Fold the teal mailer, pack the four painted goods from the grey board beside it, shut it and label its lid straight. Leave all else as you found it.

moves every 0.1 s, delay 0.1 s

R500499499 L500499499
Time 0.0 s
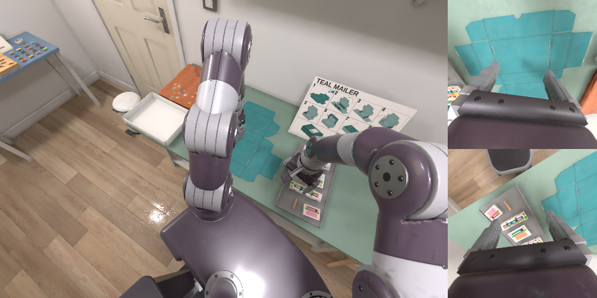C559 R563664312500600500433500574094e558552268 L509669372500600500433500575094e500553337 E548559

B500504505
B501514518
B502527535
B502539550
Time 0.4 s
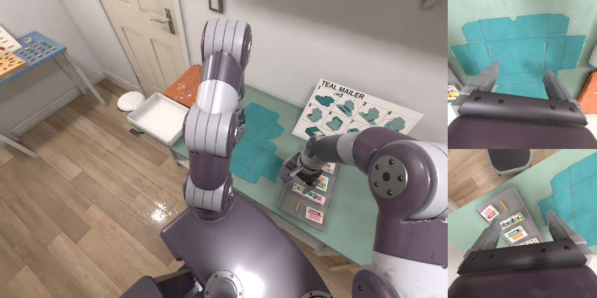C559 R562664313500600501433499574094e558553269 L508669373500600500433500575094e501553338 E548559

B501547560
B501550564
B502548562
B502542554
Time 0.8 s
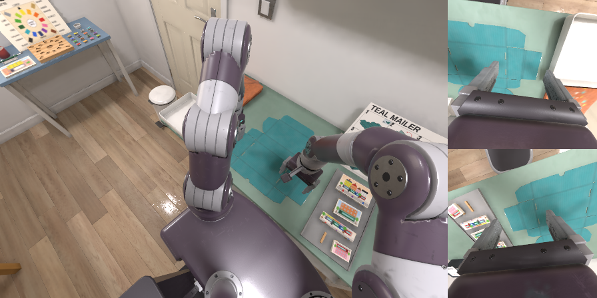C560 R563664311500600500433500574094e561552264 L509670372501600500433501575094e504553334 E548559

B501532542
B501520526
R502499496 B500508511
hold
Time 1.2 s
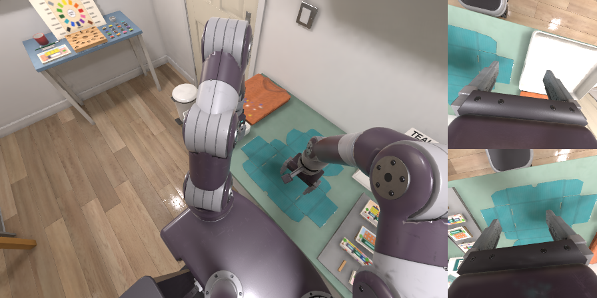C560 R564664311500600500433500574094e560552266 L510670371501600500433501575094e503553335 E548559

hold
hold
hold
hold
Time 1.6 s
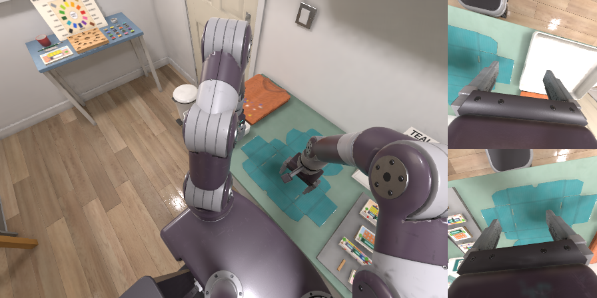C559 R562664312500600500433500574094e558552269 L508669372500600500433500575094e500553337 E548559

hold
hold
hold
hold
